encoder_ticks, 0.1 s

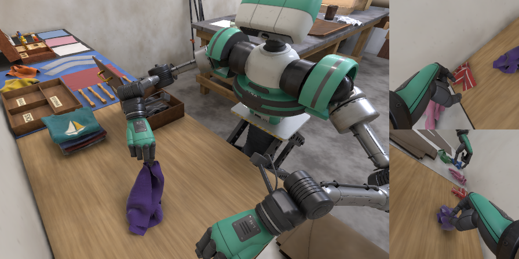R joints 68 40 -52 97 86 -66 -28, 548 -57 137, 11 14 -98, 31 94 17, 0, tips 15 38 124, 16 53 125, 6 45 62, -11 43 55, -23 42 51. L joints 48 59 -26 105 67 -59 14, 592 263 165, 20 -20 -96, -93 27 -25, 21, tips 15 -23 124, 15 -73 126, 6 -44 74, -10 -40 66, -22 -39 60. Torso joints 223. Base. Camera 749 384 641, -51 -59 -63, -75 66 0
2825,2501,1462,3151,3021,1300,1733,0,15,38,124,16,53,125,6,45,62,-11,43,55,-23,42,51,2591,2724,1749,3242,2810,1375,2208,21,15,-23,124,15,-73,126,6,-44,74,-10,-40,66,-22,-39,60,223,0,0,2048

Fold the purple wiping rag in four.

2803,2529,1475,3174,3034,1308,1727,0,18,59,116,21,33,116,6,45,62,-10,43,56,-22,42,51,2591,2724,1749,3242,2809,1375,2208,21,15,-23,124,15,-73,126,6,-44,73,-10,-40,65,-21,-39,59,223,0,0,2048
